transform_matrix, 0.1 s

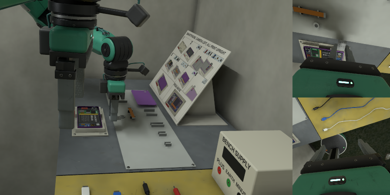R 436 -245 262, 0 0 -100, 0 -100 0, 110. L 503 196 50, 0 0 -100, 13 -99 0, 27. Base. Camera 496 -703 451, 11 93 -35, 99 -8 10
right matrix: 1.000 0.000 -0.002 0.436 0.000 -1.000 0.002 -0.245 -0.002 -0.002 -1.000 0.262; gripper: 0.110
left matrix: 0.992 0.129 0.004 0.503 0.129 -0.992 0.001 0.196 0.004 -0.001 -1.000 0.050; gripper: 0.027
base: 0.000 0.000 0.000

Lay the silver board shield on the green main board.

right matrix: 1.000 0.000 -0.002 0.437 0.000 -1.000 0.002 -0.245 -0.002 -0.002 -1.000 0.262
left matrix: 0.992 0.128 -0.002 0.469 0.128 -0.992 0.003 0.235 -0.001 -0.003 -1.000 0.048; gripper: 0.025
